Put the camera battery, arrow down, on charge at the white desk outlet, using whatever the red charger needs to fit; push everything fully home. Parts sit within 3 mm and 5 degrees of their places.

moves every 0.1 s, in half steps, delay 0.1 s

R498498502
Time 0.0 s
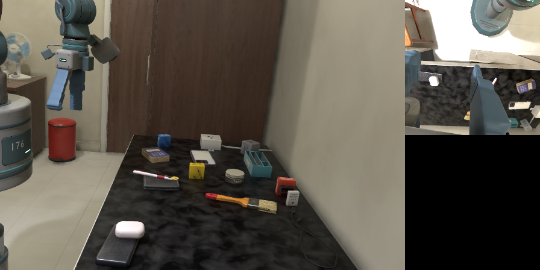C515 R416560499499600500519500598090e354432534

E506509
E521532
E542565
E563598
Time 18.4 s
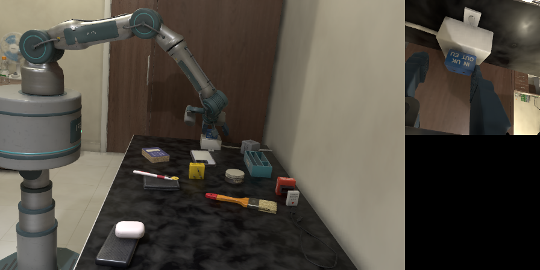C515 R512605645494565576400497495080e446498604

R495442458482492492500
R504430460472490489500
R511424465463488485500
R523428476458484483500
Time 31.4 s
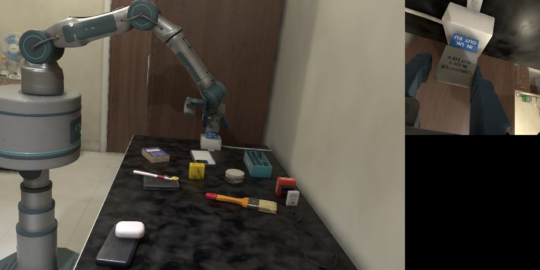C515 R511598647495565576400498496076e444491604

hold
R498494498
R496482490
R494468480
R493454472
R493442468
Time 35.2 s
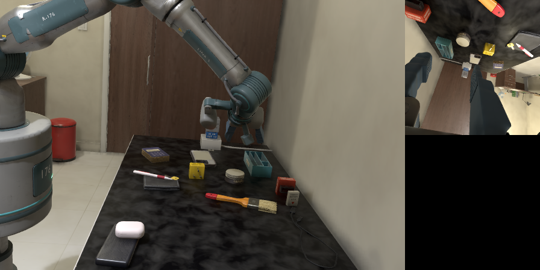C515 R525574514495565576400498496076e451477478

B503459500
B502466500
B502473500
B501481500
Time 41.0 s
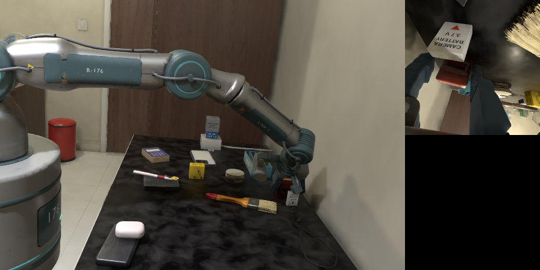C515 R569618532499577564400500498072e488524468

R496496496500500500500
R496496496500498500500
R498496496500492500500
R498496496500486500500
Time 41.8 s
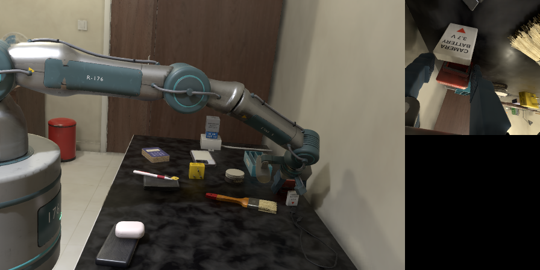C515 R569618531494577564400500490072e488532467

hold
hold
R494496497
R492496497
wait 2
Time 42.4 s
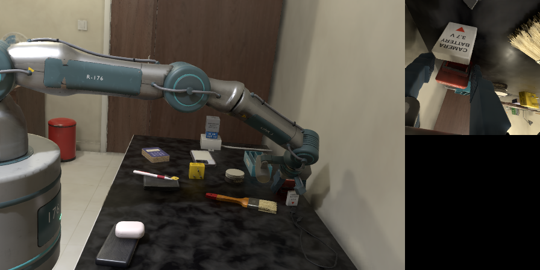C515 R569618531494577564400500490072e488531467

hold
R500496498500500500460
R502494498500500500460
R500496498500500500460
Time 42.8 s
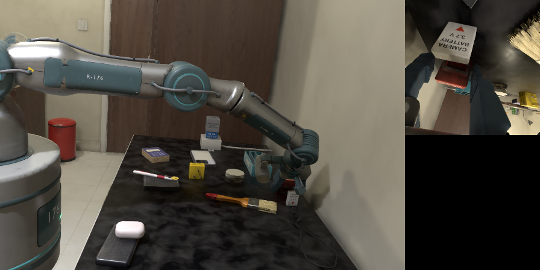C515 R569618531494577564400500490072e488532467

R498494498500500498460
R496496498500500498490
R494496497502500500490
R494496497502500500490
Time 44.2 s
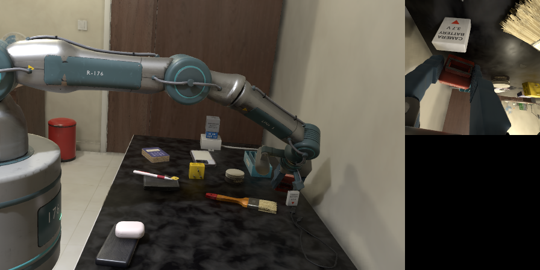C515 R568613531493576564401490501057e488524467

R468434492497536537500
R466436492498538539500
R465438492496538539500
R467440492496538540500
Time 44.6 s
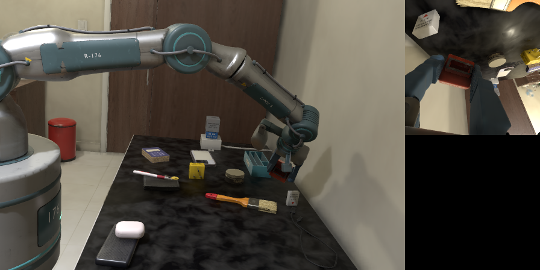C515 R562599530490575565410465527057e486508466

R465440491498538540500
R466442491499538540500
R467444490497538540500
R465444490496538539500
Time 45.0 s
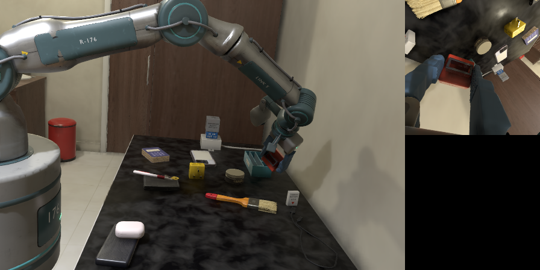C515 R556587529487573567436442551057e482494465

R466444491497538540500
R466446492497538538500
R465448495497538540500
R467450498498538539500
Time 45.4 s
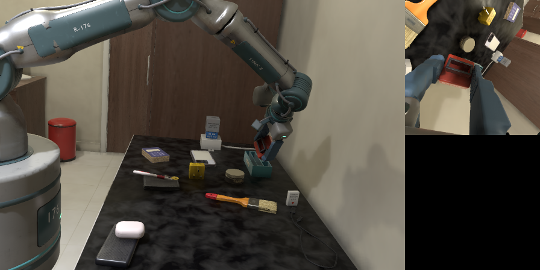C515 R549576527486571569473430566057e477482463

R467454501497538538500
R469458505496538538500
R471462510497536538500
R474472516498532534500
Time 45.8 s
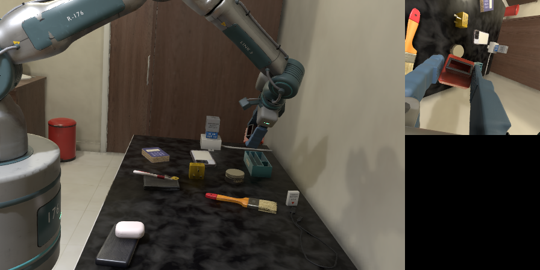C515 R542567528487568572514430570057e472472461

R479480517498526528500
R487488512500514514500
R494494501501504504500
hold
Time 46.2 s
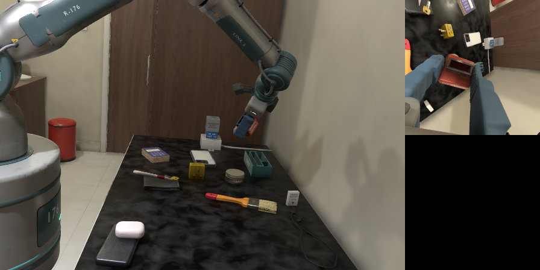C515 R538563532487567573540436566057e469468462

hold
hold
hold
R500498498
hold
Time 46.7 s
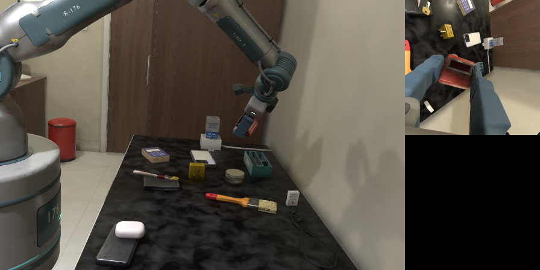C515 R538563532487567573540436566057e469468462

R500496498
hold
R498496498
hold
B497503500
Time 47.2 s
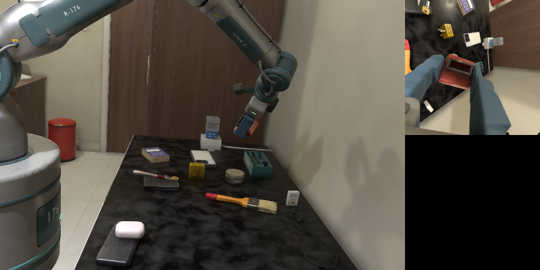C515 R538563532487567573540436566057e469469462

B489512500
B478523500
B469533500
B465538500
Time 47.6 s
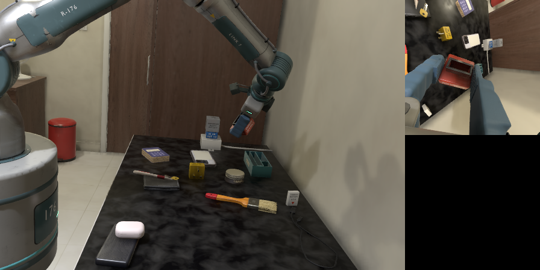C515 R534563535486566574540436565057e464468467

B465539500
B469534500
B477525500
B488513501
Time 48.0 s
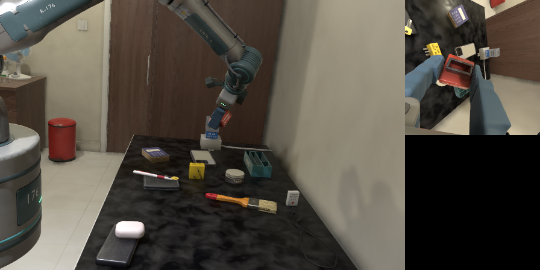C515 R518563552487567573540436566057e449469482

B496508501
B500514500
B500527499
B499539500
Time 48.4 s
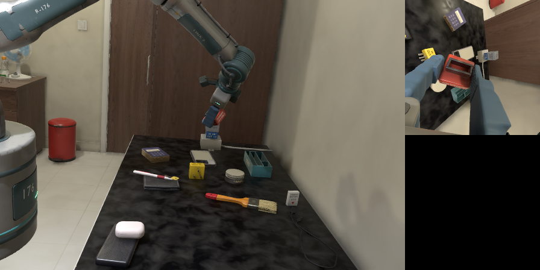C515 R515563556487566574540436565057e446469488

B498550500
B498558500
B498562500
B498564500
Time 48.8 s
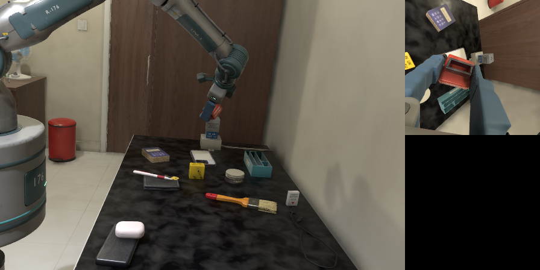C515 R513563577487567573540436565057e443469508

B498563500
B499558500
B499551500
B499541500
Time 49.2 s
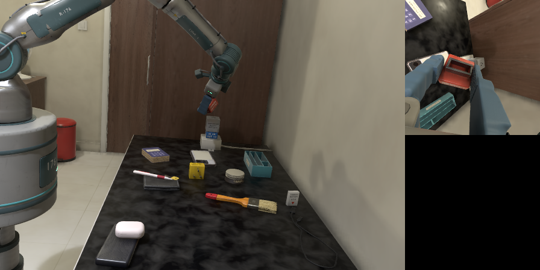C515 R511563604487567573540436566057e441469534

B499530500
B499517500
hold
hold
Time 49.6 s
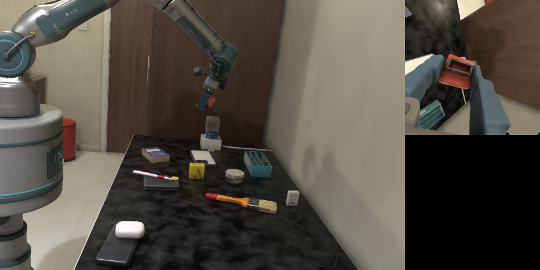C515 R510563618487567573540436566057e440469548

hold
hold
hold
hold
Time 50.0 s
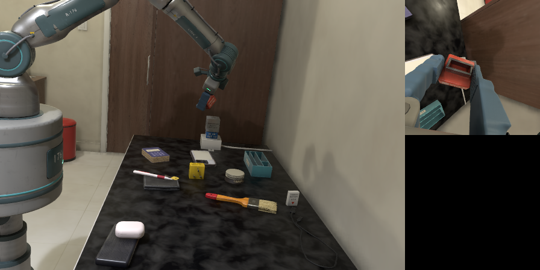C515 R510563617487567573540436565057e440469548

hold
R494496509500510508500
R492496524499522516500
R498498535497530521500
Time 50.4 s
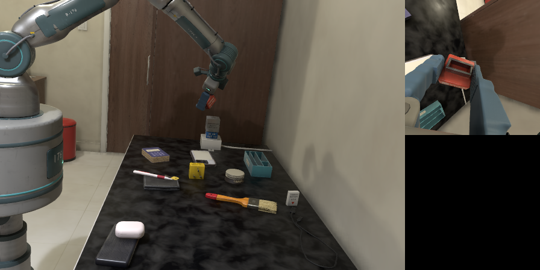C515 R510563618487566574543437564057e440469548

R505498540497532526500
R514498539498534529500
R524496538498538529500
R528496537500538530500
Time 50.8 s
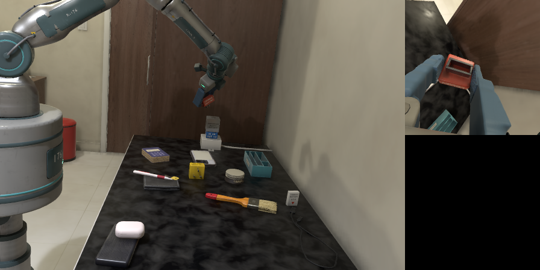C515 R511563627492566574568449553057e439469552

R532496536501538529500
R535500538500538531500
R538502539501538531500
R537514541501536528500
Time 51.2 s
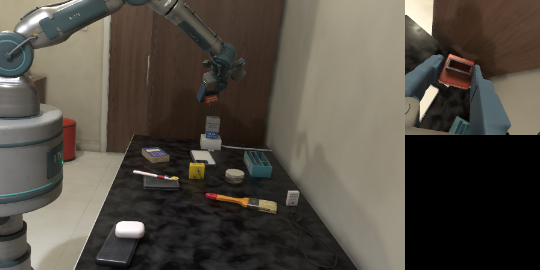C515 R518563635498566575590468530057e441474557

R532524540501534526500
R522536538500526520500
R511544531501516511500
R504542519501508504500
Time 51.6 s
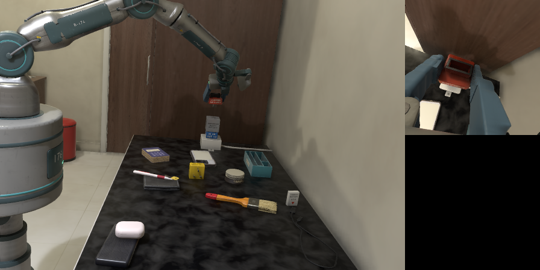C515 R526569644503566575599487508057e445484562

R498532510
R497516504
hold
hold
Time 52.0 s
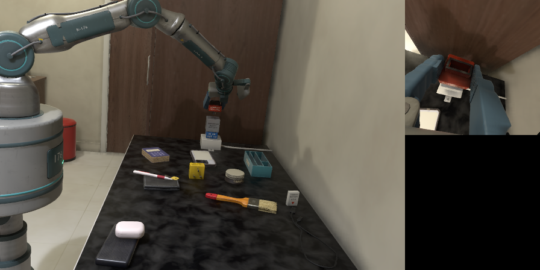C515 R527577648504566575599489504057e446489564

hold
R497502495
R497506493
R497508493500500502500
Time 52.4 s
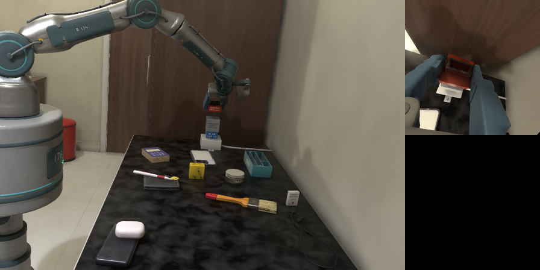C515 R526578648504566575599489504057e446489565

R497506495
R496506497
R498504500
R498504498
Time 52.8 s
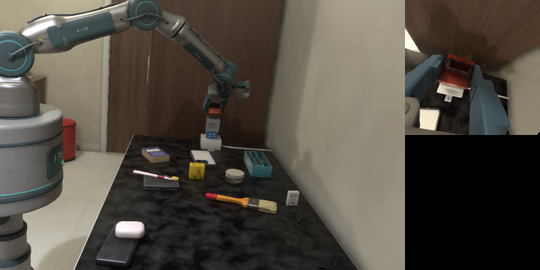C515 R526580647504566575599490504057e447491565

R496504497
hold
hold
hold
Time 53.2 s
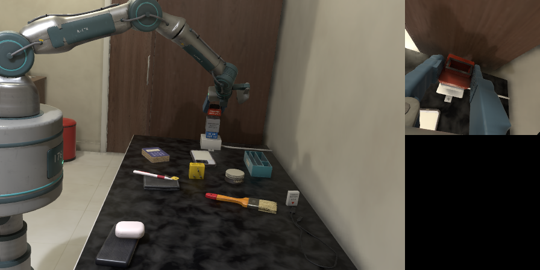C515 R526581647504566575599490504057e447492565

R498506498
R498514498
R496518497500500498500
R496520497
R496522497499500496500
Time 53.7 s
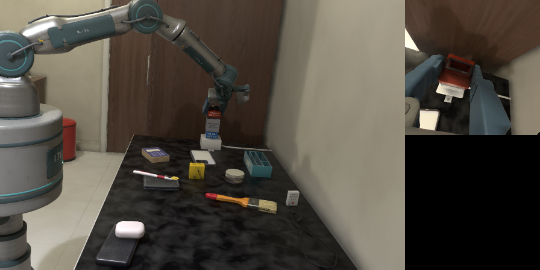C515 R526583647504566575599490504057e448493565

R494526499
R494534499499498496500
R492542499499498494500
hold
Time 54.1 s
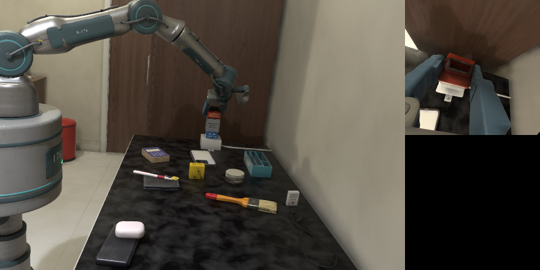C515 R526584647504566575599489504057e448494565

hold
R492548501
R492552501
R492556501501498492500
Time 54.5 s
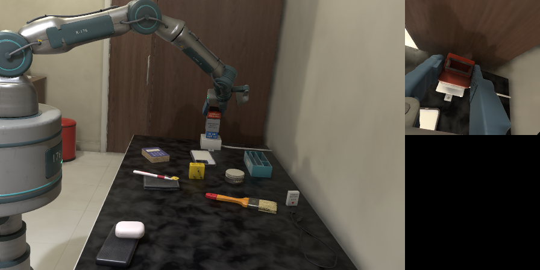C515 R526584647505567574599489504057e448494565

R490560500
R490562500
hold
hold
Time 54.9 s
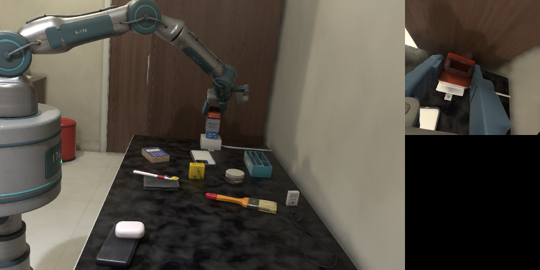C515 R526584646505567574599488504057e448494566

hold
R493540505505498497500
R495520505504498499500
R497506504506498501500
R497494504506498503500
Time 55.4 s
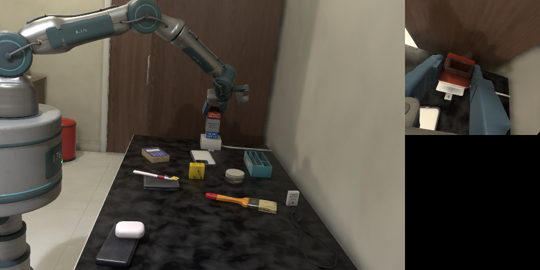C515 R527584646505567574599488504057e448494565

R497492504
hold
hold
hold
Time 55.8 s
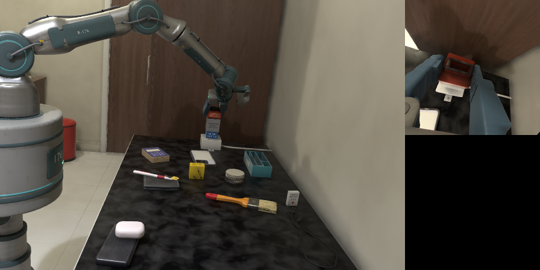C515 R527584647504566575599489504057e448494565

R494494499498500500500
R494498501494502499500
R494504501494502499500
R496512501496502497500
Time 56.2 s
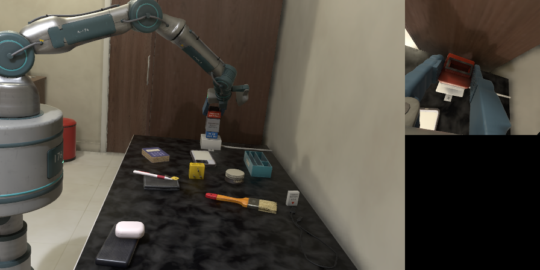C515 R526584648505568573599488504057e447492566

R496520501498500498500
R496526501498500498500
R495526503
hold
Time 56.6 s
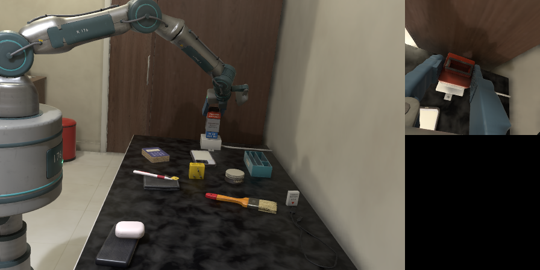C515 R526585647506569572599488504057e447493566

hold
hold
R496510501
R496502501502500500500
R496496499504500503500
